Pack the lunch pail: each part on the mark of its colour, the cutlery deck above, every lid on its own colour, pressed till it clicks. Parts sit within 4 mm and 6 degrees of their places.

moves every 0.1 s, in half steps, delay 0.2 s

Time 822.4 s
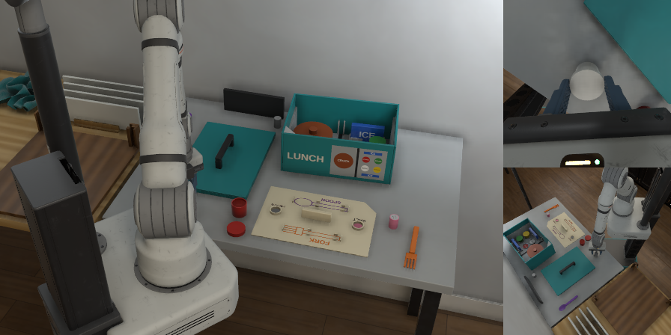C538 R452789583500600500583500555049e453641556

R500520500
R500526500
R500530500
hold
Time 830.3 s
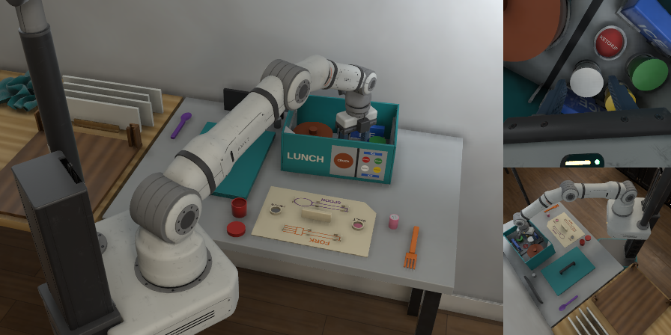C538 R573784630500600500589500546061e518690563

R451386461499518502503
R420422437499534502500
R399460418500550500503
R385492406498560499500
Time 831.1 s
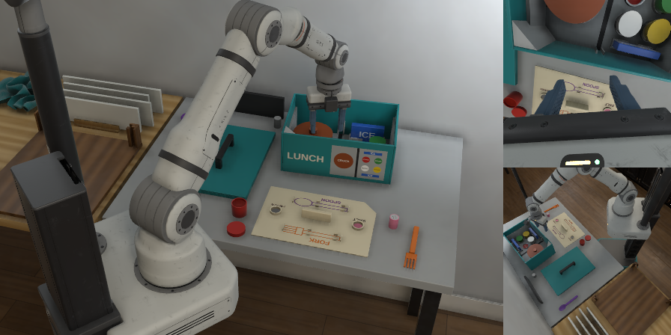C538 R547756609501600500600499504064e500646546

R390544409499560502500
R392550410499562502500
R391552412499562502500
R391556412499562502500
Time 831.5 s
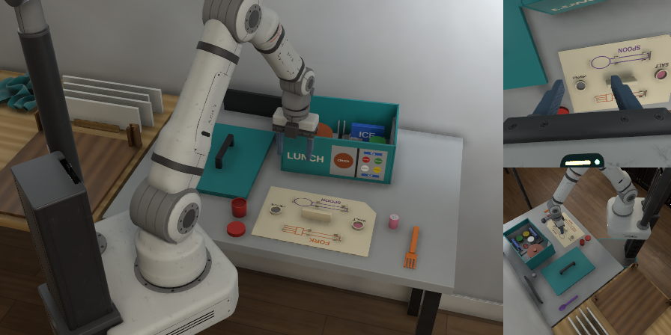C538 R524764590500600500592500461068e490635539

R394560414499558502500
R399562418500548500500
R409560424498534499500
R431550442499518502500
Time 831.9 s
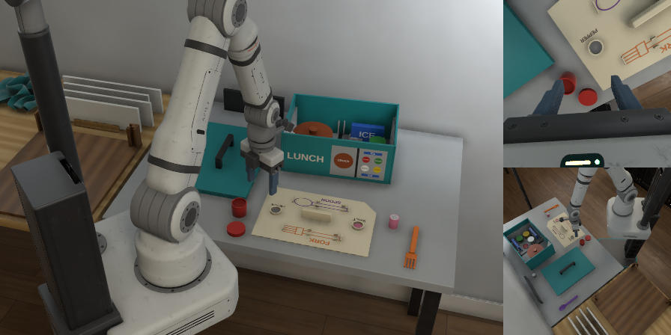C538 R503775572500600500568500426068e484632537

R455538464499506502500
R480520484
hold
hold
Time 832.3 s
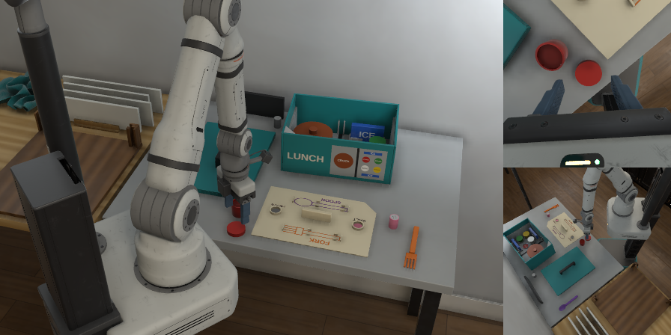C538 R488786560500600500555500416068e481636544

hold
hold
R500500500
hold
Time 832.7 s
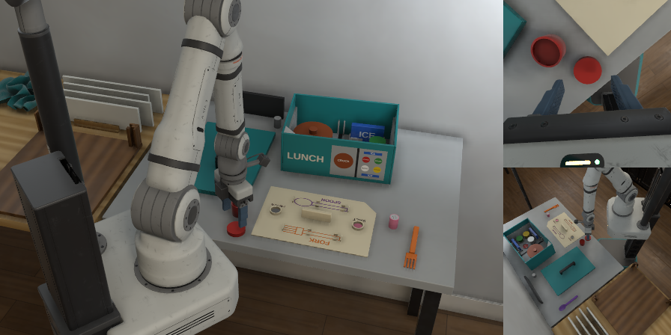C538 R487787559500600500555500416068e481636545

R500502500
hold
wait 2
R503524500
R504546501500500500489
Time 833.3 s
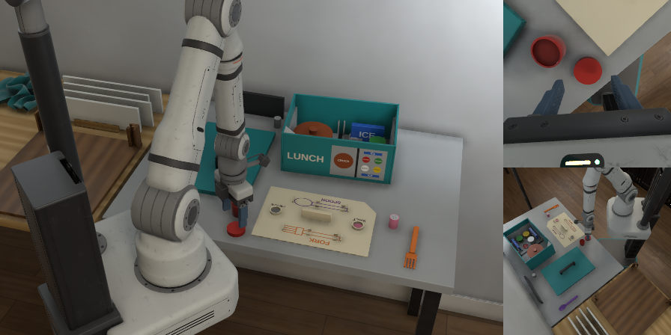C538 R487787559500600500555500417068e481637545

R504556501
R502548501
R498530499
hold
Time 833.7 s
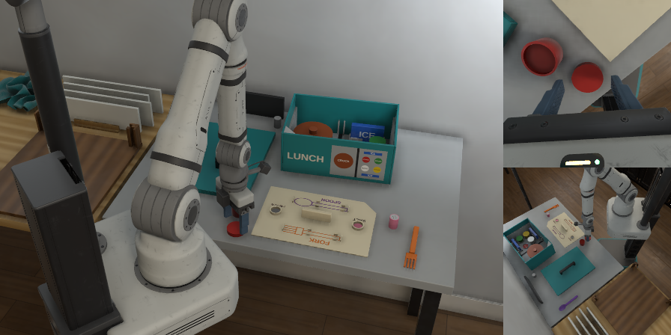C538 R488794559500600500555500417068e485643552

R500500500
R501498498500500500482
hold
hold
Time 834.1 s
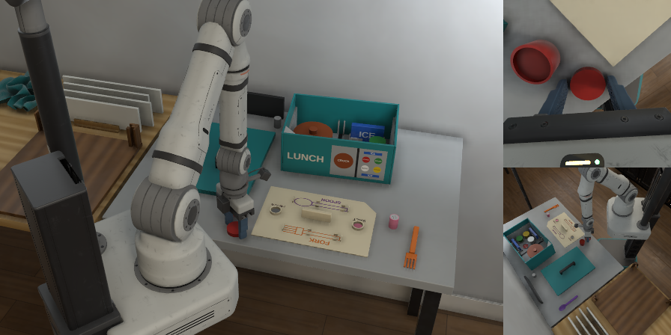C538 R488798559500600500555500417057e486647555

hold
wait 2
R500480500
R501458506
R502432521
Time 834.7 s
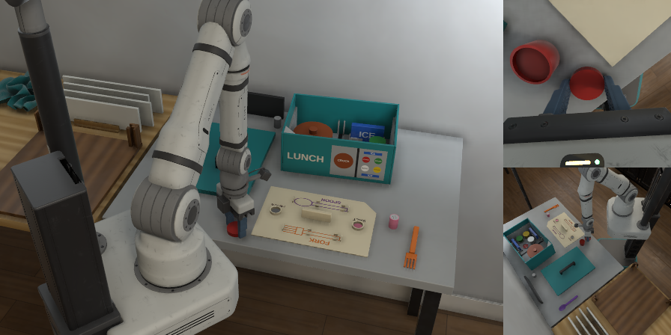C538 R488798559500600500555500417048e486647555

R504420539
R507426563
R508446576
R508478566
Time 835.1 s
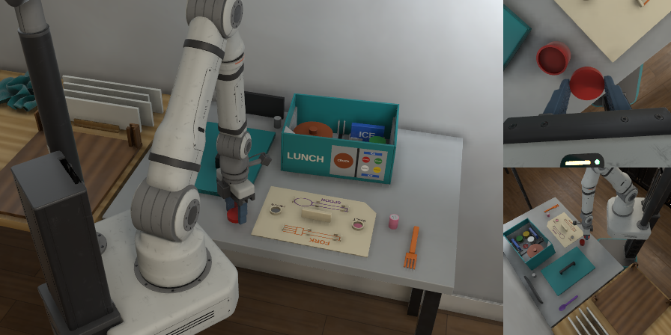C538 R488786563500600500555500417048e481637545

R505502542
R502510518
R501504506503502500500
hold
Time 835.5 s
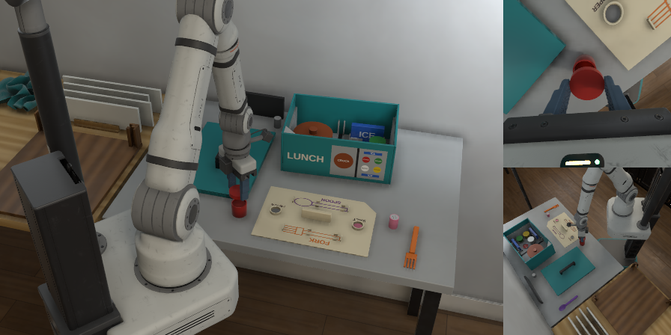C538 R489780576500600499555499417048e478635544

hold
R500516500
R501532498
R501538498
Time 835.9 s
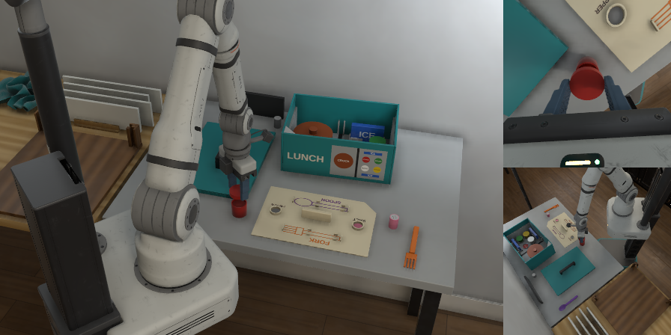C538 R490780576500600500554500416048e478635545

R501532498
R500524500
R500520500
R500516500
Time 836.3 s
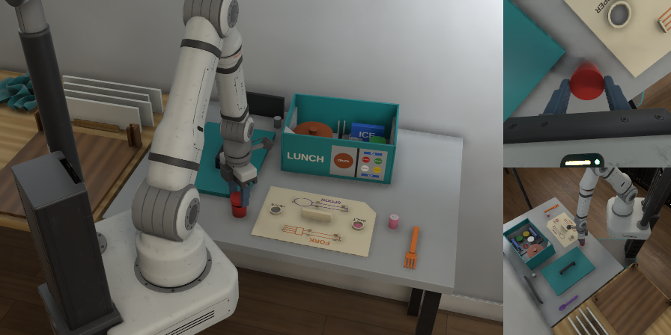C538 R490787576500600500554500416048e480640550

R500514500
R500514500
R500518500
R500522500
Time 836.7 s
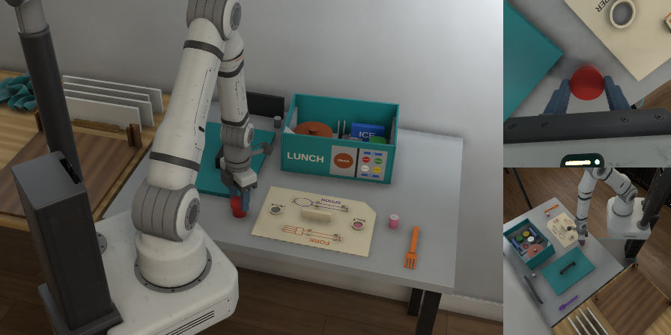C538 R490790576500600500554500416048e481642552

R500528500
hold
hold
R500524500
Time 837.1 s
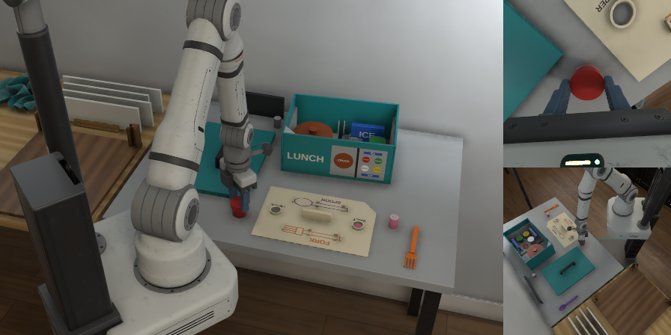C538 R490791576500600501554501416049e481643553

hold
R500520500
R500498500
R500474500
R500454500
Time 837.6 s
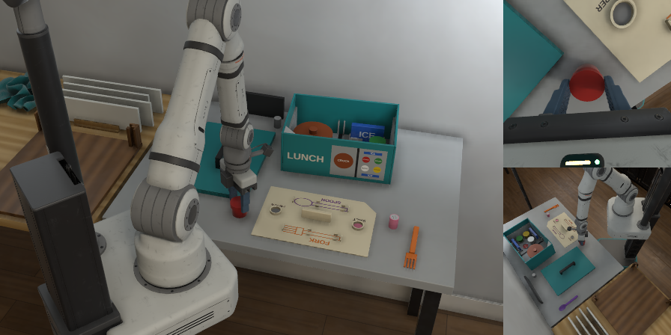C538 R490791576500600501554501416048e481643553

R498446499
R500466500
hold
R500498500
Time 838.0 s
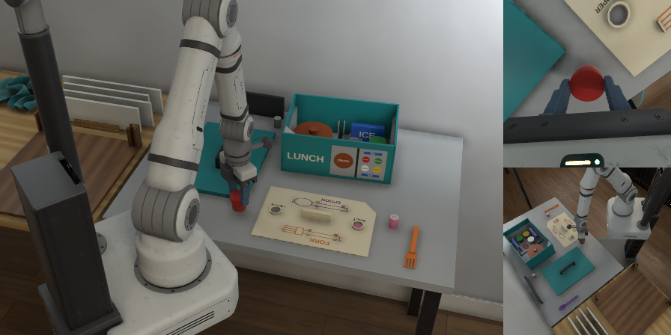C538 R490785576500600501554500416048e479638547

hold
hold
B506500500
B516500500
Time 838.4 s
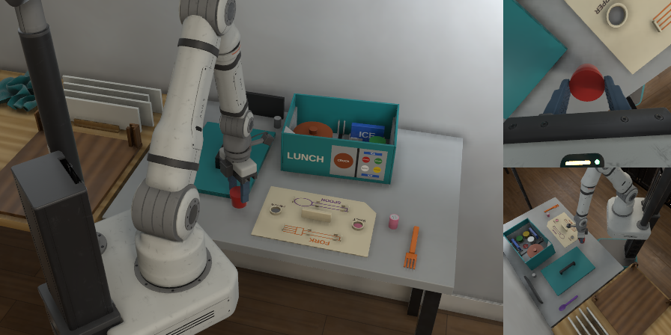C538 R490782576500600500554500416048e479636546

B527500500
B536500500
B541500501
B543500501
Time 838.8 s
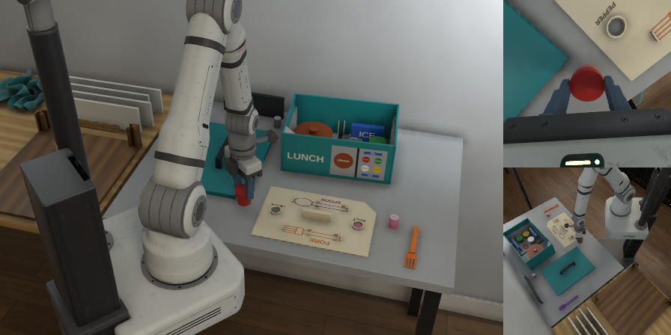C538 R495782579500600501554500416048e483636549

B542500501
B536500501
B527500501
B516500501
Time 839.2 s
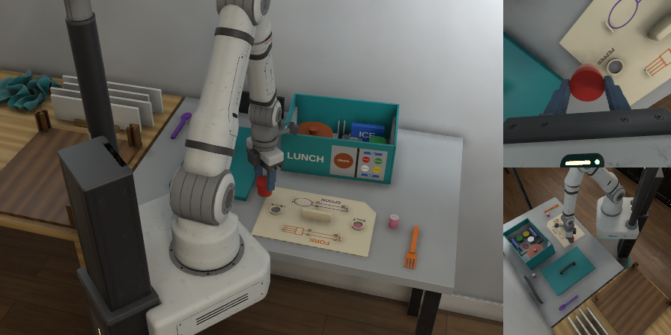C538 R509783588500600500554500416048e498636558

hold
hold
hold
B500500500
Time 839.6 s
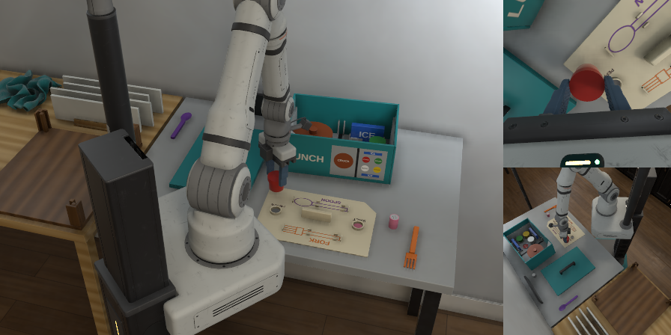C538 R515783593500600500554500416048e504636562

hold
hold
R500480500
R502458501
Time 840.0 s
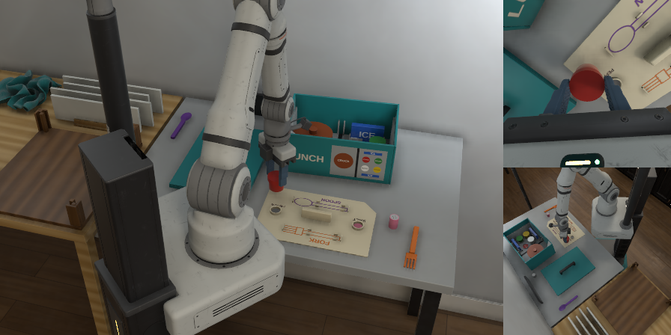C538 R515783592500600500554500416048e504636562

R510428507
R522408518
R543398537500498500500
R561402552500496500500
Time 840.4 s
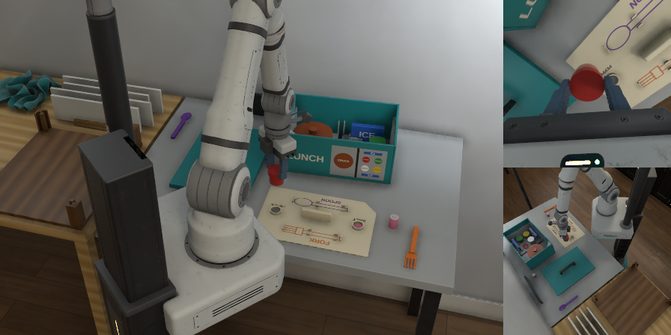C538 R516775593500600501554500416048e502632556

R580418568
R590434574500496500500
R597452582500496500500
R600464584500496500500
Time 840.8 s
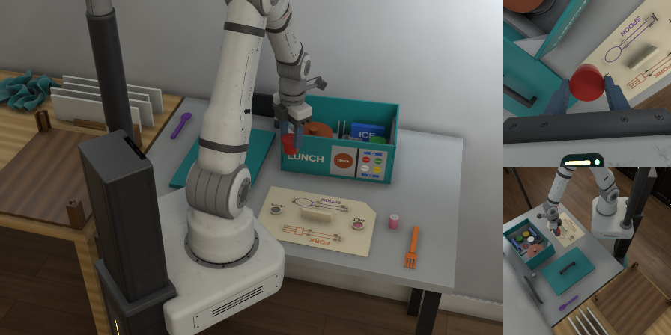C538 R527755603500600501556501417048e502627547

R603476586
R605486588501496498500
R605496588501496498500
R603506586501496498500
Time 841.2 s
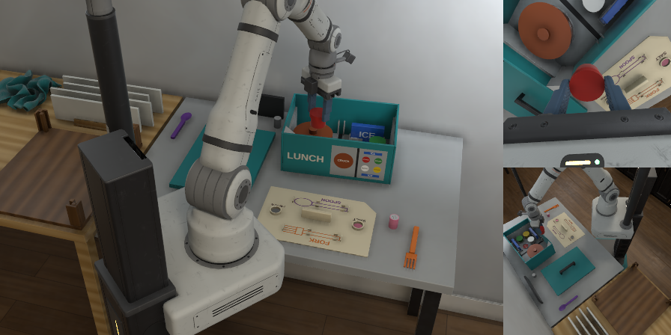C538 R547747620499600500558500418048e510633555

R598518583
R587528575501498498500
R561534552
R534534528
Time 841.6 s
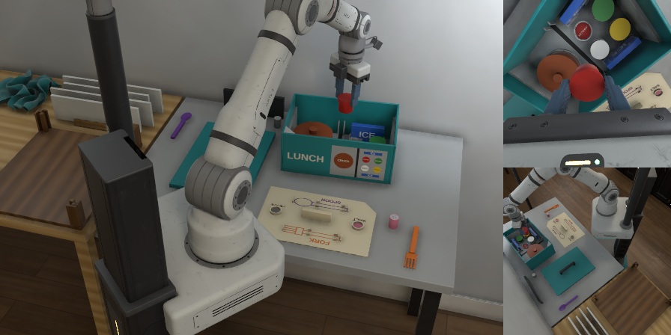C538 R568747637499600500560500420048e523648567

R512522511
R502508504
hold
hold
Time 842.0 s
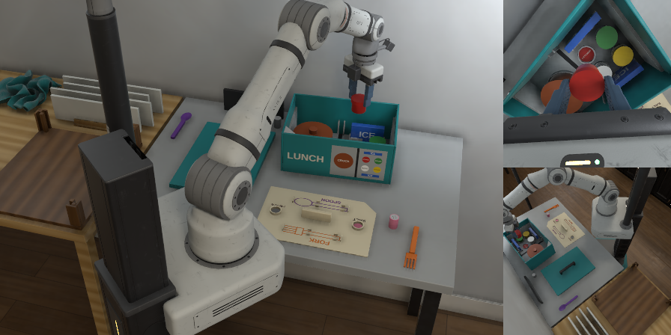C538 R577754645500600500560500420048e529659573

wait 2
R497520500
R497544500
R497576500
R499594502
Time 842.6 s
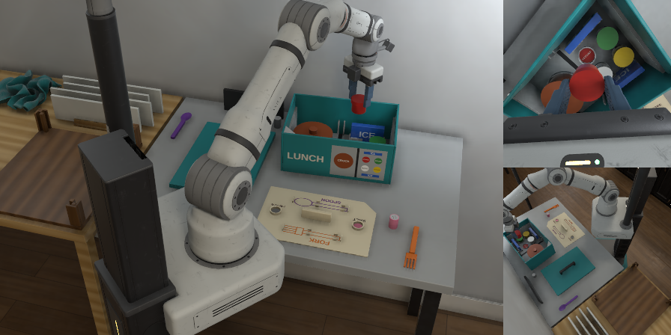C538 R577755645500600501560500420048e529660574

R500604500
R500600500
R500580500
R500552500
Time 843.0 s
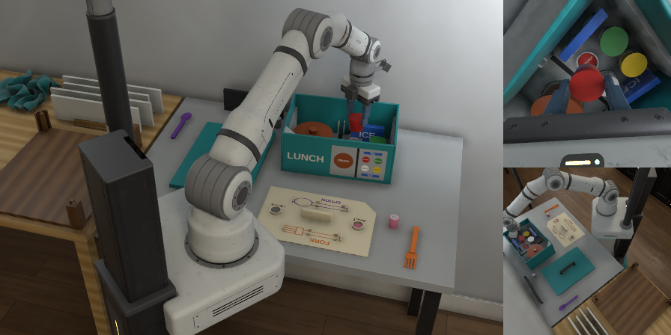C538 R576773645500600500560500420048e532668578

R498524499
R498508499
hold
hold
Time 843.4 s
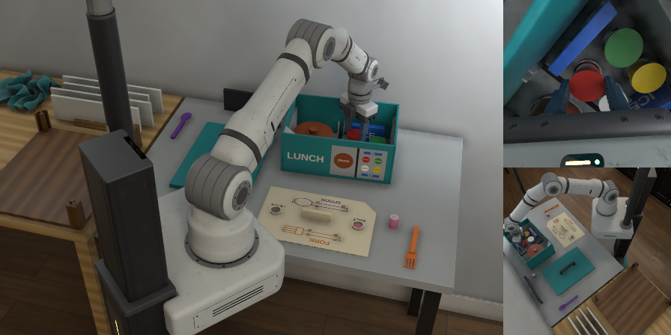C538 R576785645500600500560500420048e533675581

hold
R500500500
R502502501
R502506501
R500508500
R498510499
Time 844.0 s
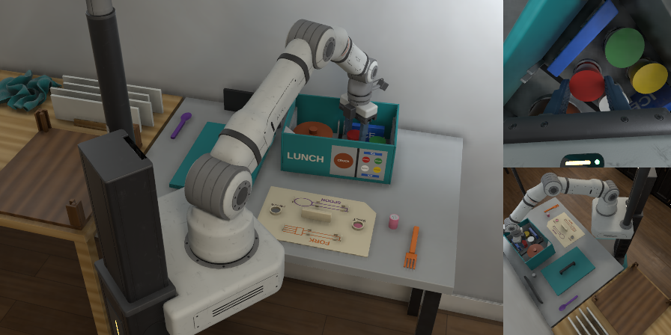C538 R576786645500600500560500420048e533675581

R500510500
R500512500
R500510500
hold
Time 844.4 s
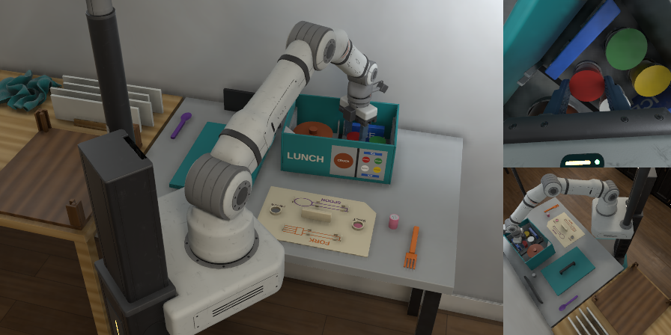C538 R576788645500600500560500420048e534676581

R500502500
hold
hold
R500500500500500500512
hold
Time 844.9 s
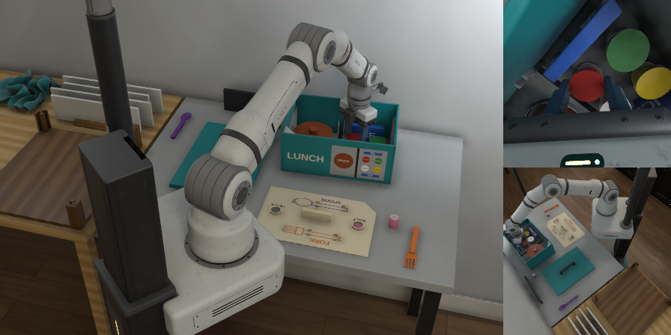C538 R577789645500600500560500420048e534677582

hold
hold
hold
hold
R500476500
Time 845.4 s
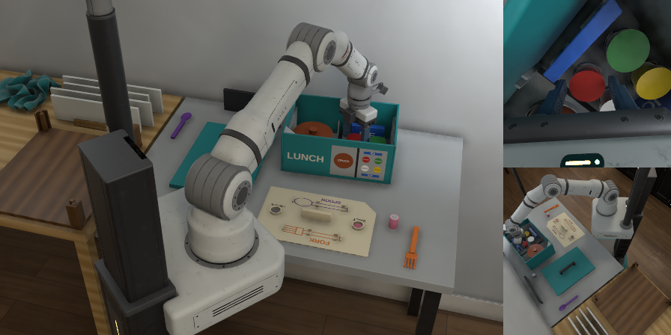C538 R577789645500600500560500420060e534677582

R500450500
R497412500
R492392504500502500497
R472382519500512500500
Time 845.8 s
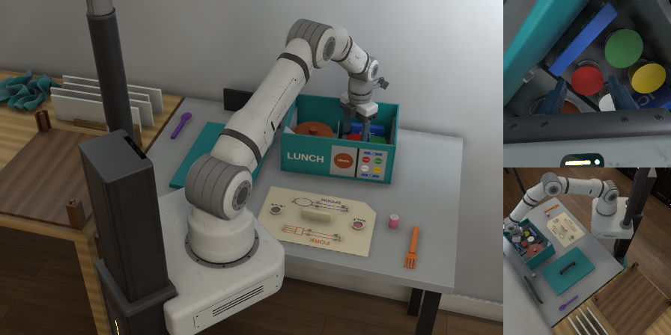C538 R577783645500600500560500420060e533674581

R444394534499524502496
R417418552499534502500
R398446563499540502497
R389472569500544500500
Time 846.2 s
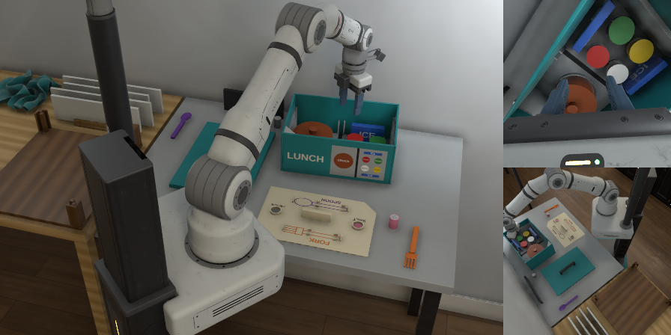C538 R569760650500600500551500414054e527663577

R385488571500544500497
R385502571500544500500
R386510572499544502500
R386518572500544500500
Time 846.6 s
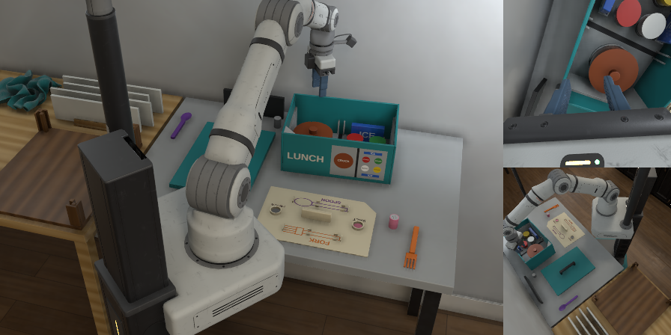C538 R546755664500600500523500403048e515661582

R386524572500544500500
R386530569500544500500
R389534569500542500500
R397538565502534501500
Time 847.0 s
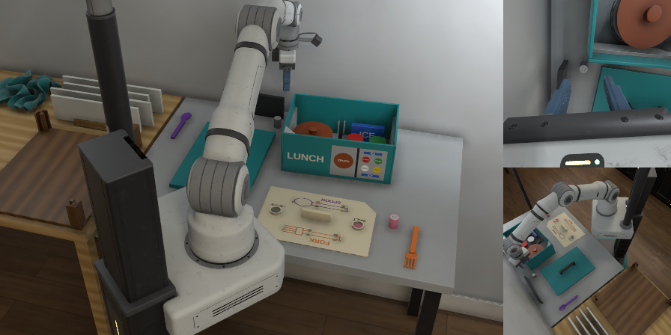C538 R523759678500600500492500400048e504669591

R406540559502526501500
R430536544
R456530528
R481514513
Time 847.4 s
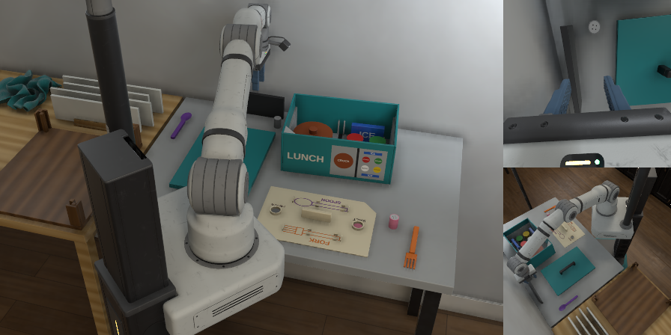C538 R502766691500600500470500405048e494685600

hold
hold
hold
hold
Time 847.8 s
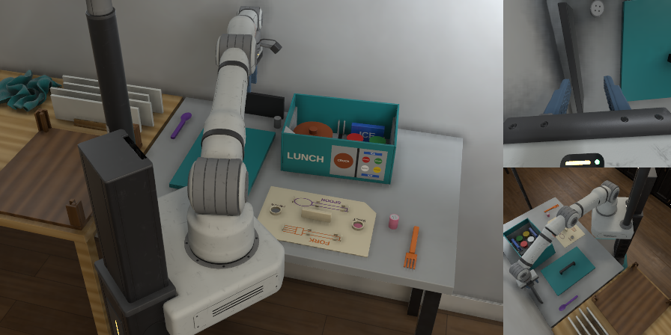C538 R498769693500600500470500405048e491692602

hold
R504512508507500497500
R509528516512500496500
R509544518513500495500
R509552518513500495489
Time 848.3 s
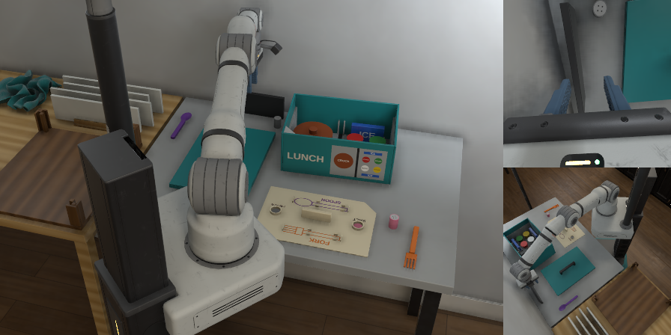C538 R499771694501600503470503405048e491692602

R504548512
R502536504
R500518500
hold
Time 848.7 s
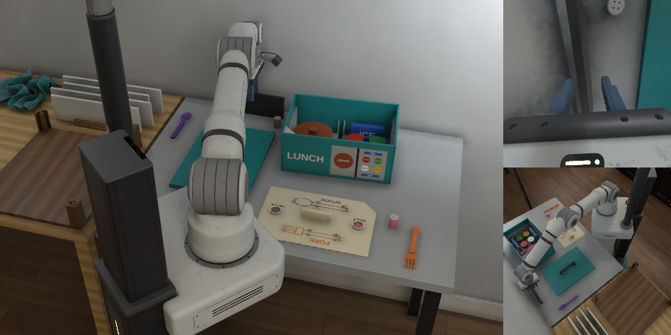C538 R500781697503599510470510405037e491694603

hold
R500498500502500501463
hold
hold
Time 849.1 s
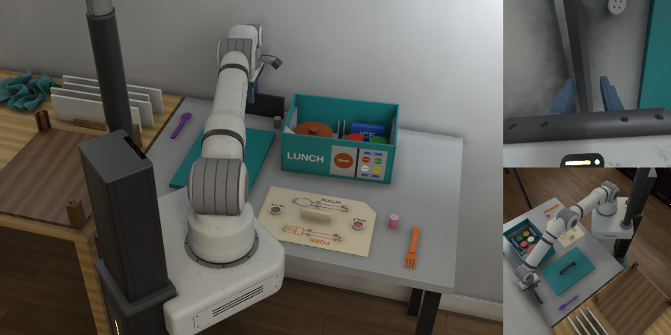C538 R500782697503599510470511405032e491695603

hold
hold
hold
hold
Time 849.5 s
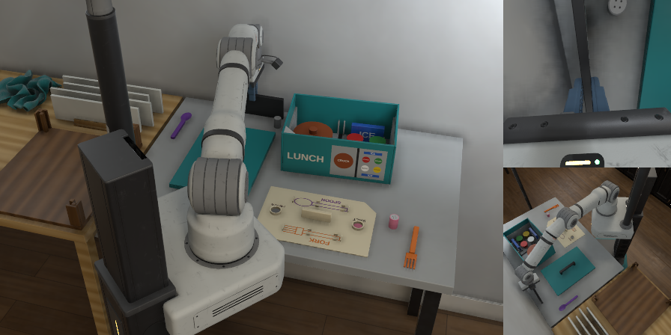C538 R500782697503599511470511405011e491695603

hold
R500482500
R500458500
R499420502
R501392498
R508370489498506499500
R520364475498516499500
